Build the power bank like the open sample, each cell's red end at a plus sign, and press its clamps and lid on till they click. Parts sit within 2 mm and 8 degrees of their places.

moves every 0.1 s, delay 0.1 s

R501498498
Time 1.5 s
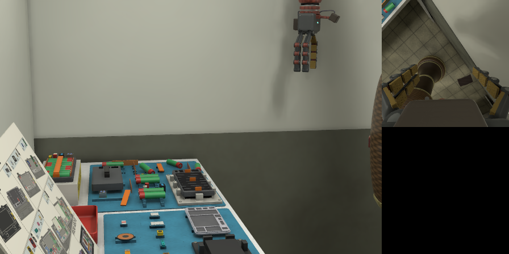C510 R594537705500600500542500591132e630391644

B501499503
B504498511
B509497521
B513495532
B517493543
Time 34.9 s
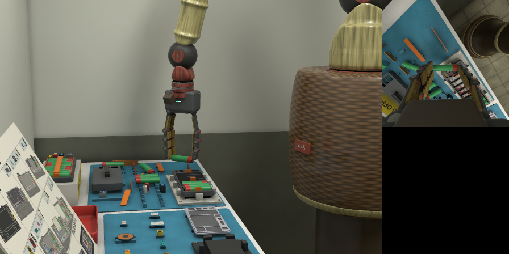C510 R497591645500600501594500465064e531424637

R514494441499473500500
R513496443499474500500
R512498448499476499500
R510501461499482499500
R506503476499488500500
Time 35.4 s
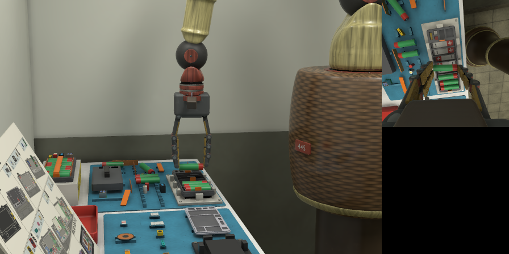C510 R504590616500600501599500511064e531420616

R503505489
R502505497
R501504500
hold
R501500500
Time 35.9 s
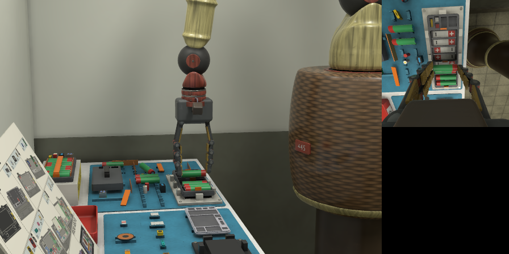C510 R505593612500600500598500518064e530422612

hold
hold
hold
R500500500
R500502499
R500506499
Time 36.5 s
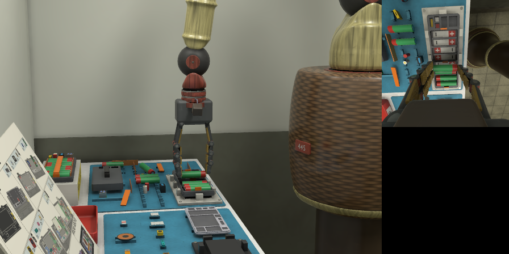C510 R505593612500600500598500518064e530422612

R501509500
R502509500
R502506500
R501503500
R502501500
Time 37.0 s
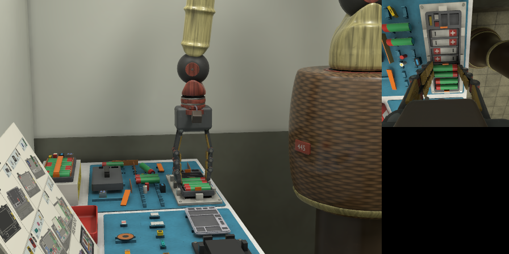C510 R504598612500600500598500518064e528426612

R502500500
hold
hold
R501499500500500500510
R501499500500499500506
hold
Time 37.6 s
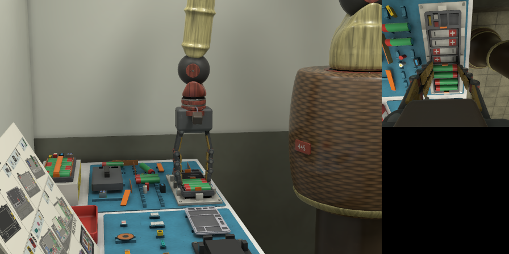C510 R505598612500600500598500518064e527427612

hold
hold
hold
hold
hold
R501490500
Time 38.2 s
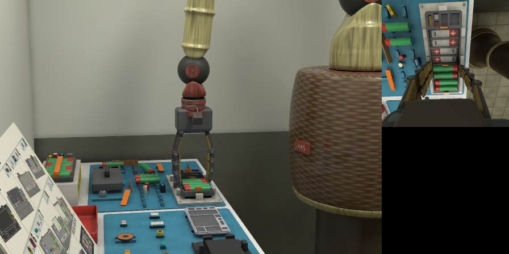C510 R505598612500600500598500518070e527427612

R500482500
R493481503
R484487507
R467492514
R453494520
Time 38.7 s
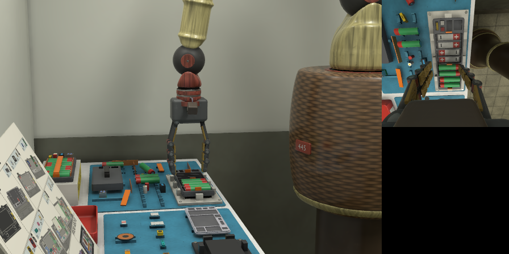C510 R500592614500600500598500518070e529423613

R446498524
R448502524
R462506518
R477507510
R491506503
